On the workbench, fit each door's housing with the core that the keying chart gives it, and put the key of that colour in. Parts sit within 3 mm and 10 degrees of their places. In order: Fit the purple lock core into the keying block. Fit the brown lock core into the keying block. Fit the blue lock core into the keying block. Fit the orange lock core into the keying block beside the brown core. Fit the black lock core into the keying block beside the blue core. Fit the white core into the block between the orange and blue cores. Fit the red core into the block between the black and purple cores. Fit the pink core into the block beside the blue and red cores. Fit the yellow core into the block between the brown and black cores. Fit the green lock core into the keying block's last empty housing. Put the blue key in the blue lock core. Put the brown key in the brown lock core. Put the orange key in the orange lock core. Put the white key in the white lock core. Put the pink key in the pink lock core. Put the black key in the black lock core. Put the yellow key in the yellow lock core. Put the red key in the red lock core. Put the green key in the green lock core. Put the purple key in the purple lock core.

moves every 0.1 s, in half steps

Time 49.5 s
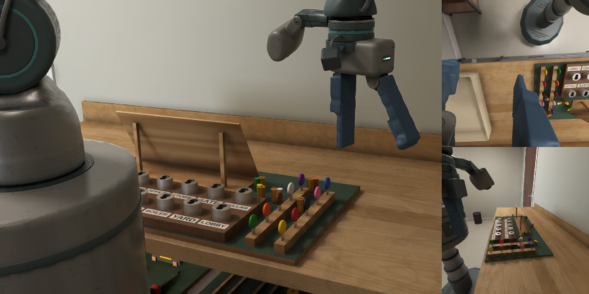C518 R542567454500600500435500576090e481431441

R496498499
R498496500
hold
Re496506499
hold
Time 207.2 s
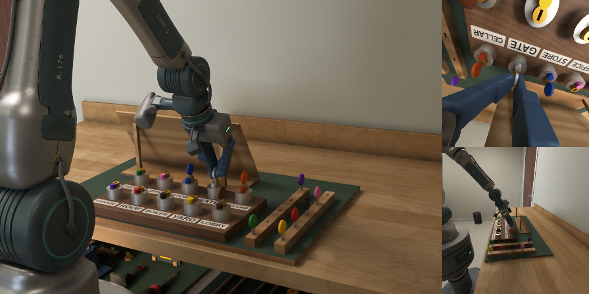C518 R492607537520591537413499549013e444483454

hold
hold
R496492499
R496480501
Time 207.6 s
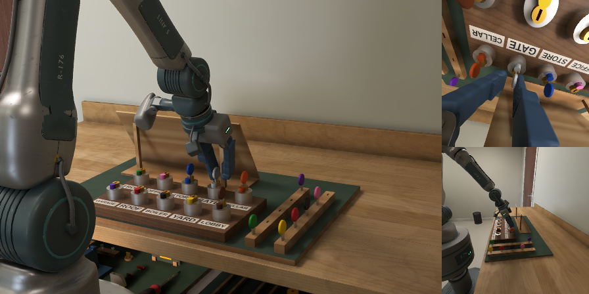C518 R491607537520591537413499549018e444483454

R496464499
R500452498
R503448496
R520460491495500503500
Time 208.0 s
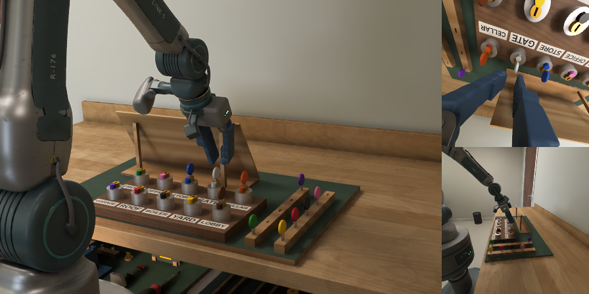C518 R492598537520591537413499549018e441481449

R543480483491500507500
R573496476484502509500
R593500467480502511500
R602500462476500510500
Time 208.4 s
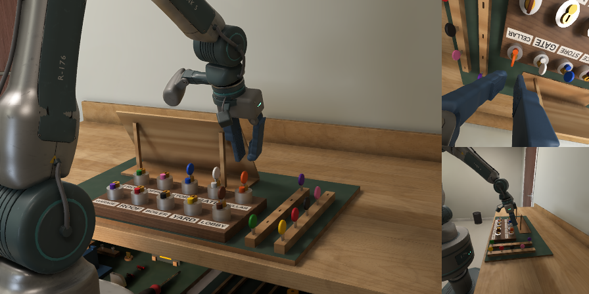C518 R508597532513596526413498550018e448483452

R604500461476500512500
R604500461476500512500
R604500461476500510500
R595500465478500508500
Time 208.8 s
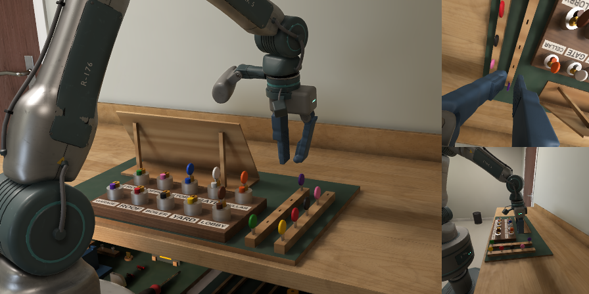C518 R530597524504600509413499549018e463489460

R580498471481500507500
R557508477485502506500
R531526487491502503500
R513538494
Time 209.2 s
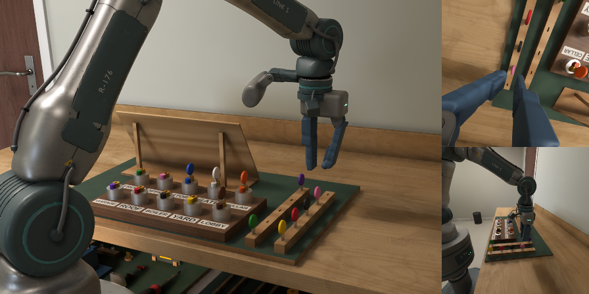C518 R541601521499600500413499550018e474496465

R503538496
R498526498
R498510500
hold
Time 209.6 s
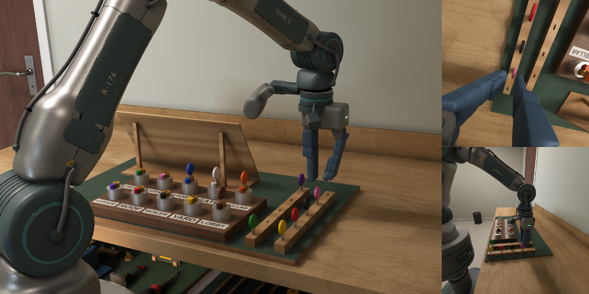C518 R541606520500600500413500550018e476497467

hold
R500512498
R502524498
R503532496
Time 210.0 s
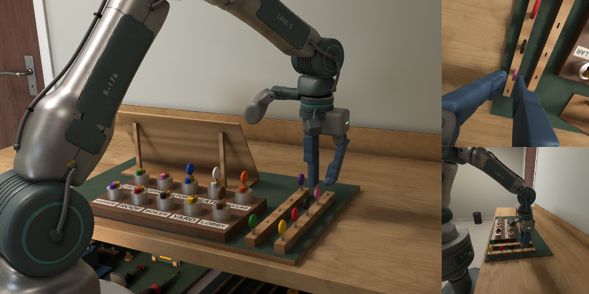C518 R542609520500600500413500550018e477498467

R501532496
R500528498500500500500
R500524498
R500512498
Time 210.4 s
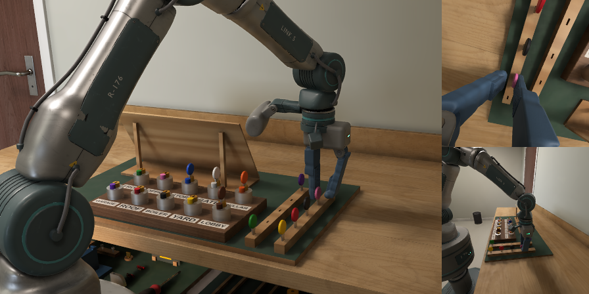C518 R542615520499600500413500550018e479501469

hold
hold
R498498500500500500482
hold
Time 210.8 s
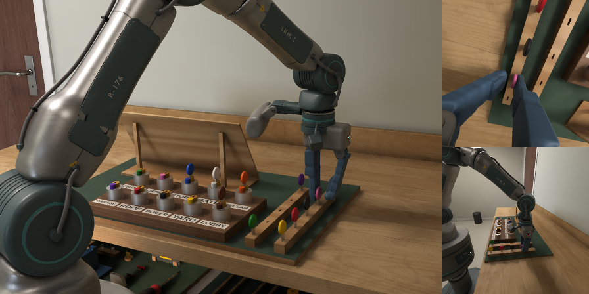C518 R542616520499600500413500550016e479501469

hold
hold
hold
hold
R498478498
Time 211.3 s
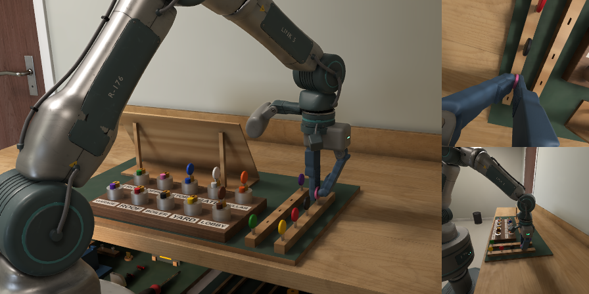C518 R542616520499600500413500550004e479501469

R496456499
R487430504
R472418509
R448422520
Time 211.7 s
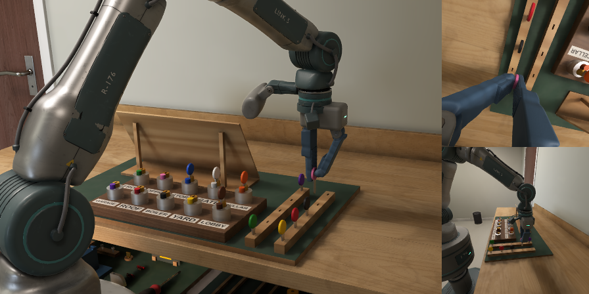C518 R539603521500600500413500550004e474496466

R426438530
R411456536
R405468537
R402480538
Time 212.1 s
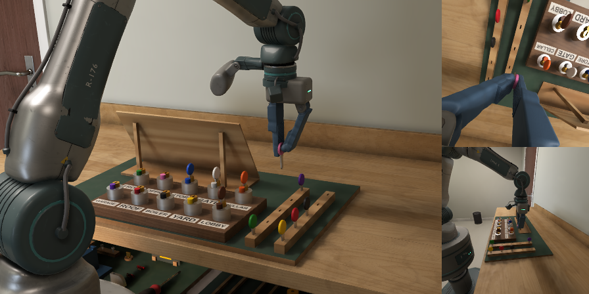C518 R522593528500600500414500550004e463491464

R402486538502500502500
R400492538
R400496538
R400496538
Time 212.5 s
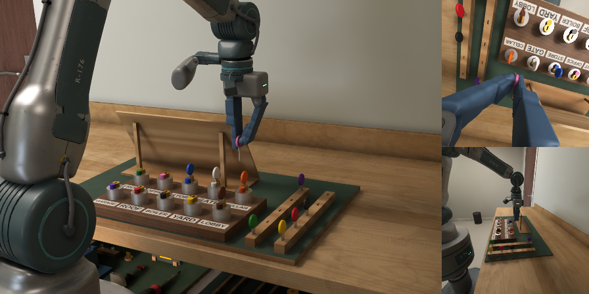C518 R501591537500600500414500550004e453488464

R400498538
R402496538502498502500
R402498538
R402500538502500502500
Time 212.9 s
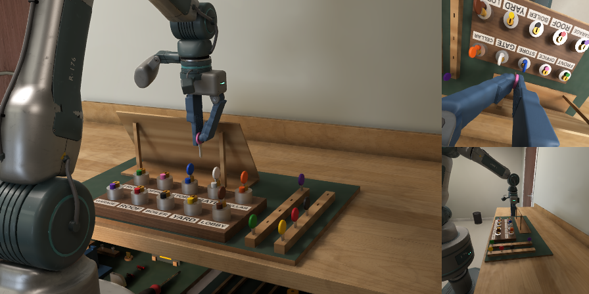C518 R481591545500600500413500550004e446487466

R405504537
R422520529502500502500
R444536521
R470540509
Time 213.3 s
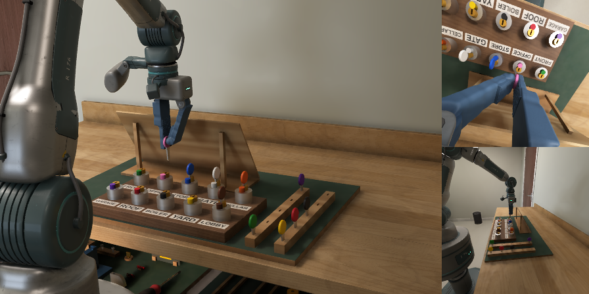C518 R464596552499600500413499550004e442488470

R488532502
R499516496
R501504496
hold
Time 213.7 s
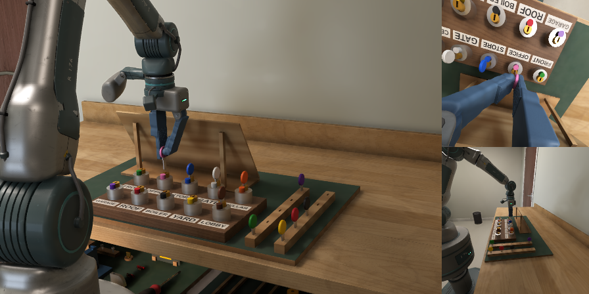C518 R462601552499600501413499550004e442489472

hold
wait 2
R503496496
hold
hold
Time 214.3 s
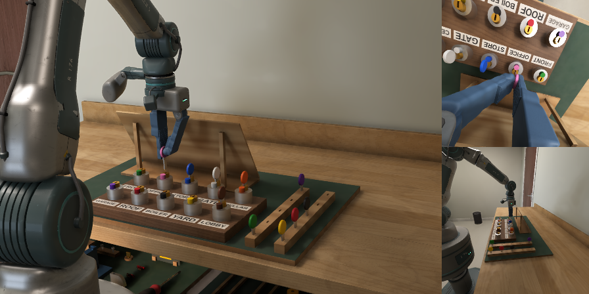C518 R463601552499600501413499550004e442489472

hold
R498500498
R498504498
R501510496
R501510496
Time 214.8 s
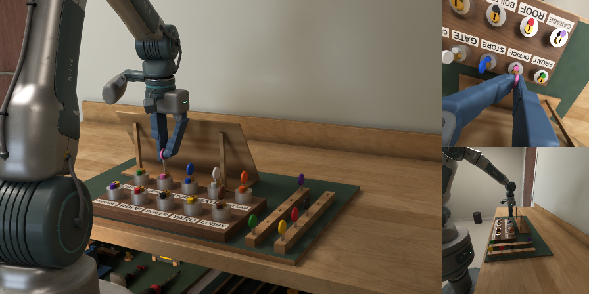C518 R463602552499600501413499550004e442489473

R500506498
hold
hold
hold
R499510496
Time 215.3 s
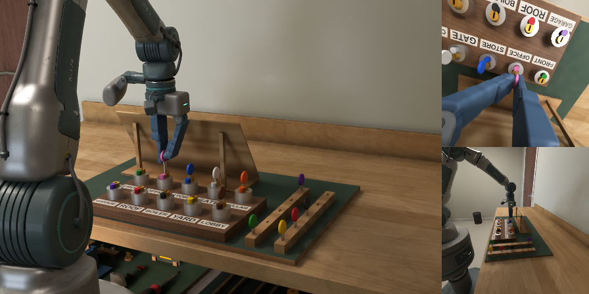C518 R463603552499600501413499550004e442489473

R499522496
R499530496
R501526496
R501516496
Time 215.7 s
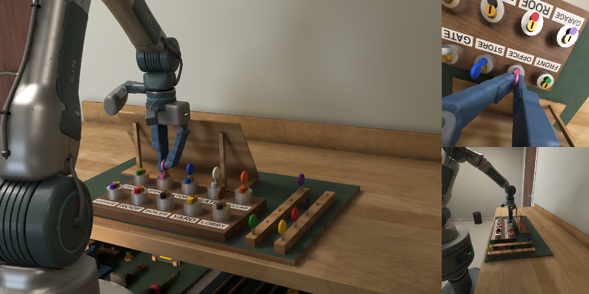C518 R463609552499600501413499550004e443491476

hold
hold
R498504498500500500512
hold
hold
